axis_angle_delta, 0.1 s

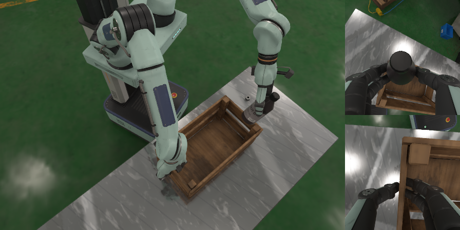R 545 -523 920, 0 0 -100, 33 94 0, 3, tips 0 -15 176, 15 11 177, -15 10 177. L 732 -186 1102, 31 -31 -90, 6 -94 35, 54, tips 0 37 176, 15 -40 178, -15 -39 178. Camera 678 -734 1889, -23 39 -89, 86 51 0

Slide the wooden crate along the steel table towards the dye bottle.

right position: 2.0 5.0 0.2; rotation: 0.95 -0.18 0.27 0.3; gripper: 0.0; thumb: 0.0 3.2 -1.8; index: 0.0 -2.0 -1.0; middle: 0.0 -2.0 -1.0
left position: -0.3 -0.2 0.5; rotation: 0.48 -0.65 -0.59 8.8; gripper: 4.0; thumb: 0.0 -2.1 -0.6; index: 0.0 1.8 -0.4; middle: 0.0 1.8 -0.4
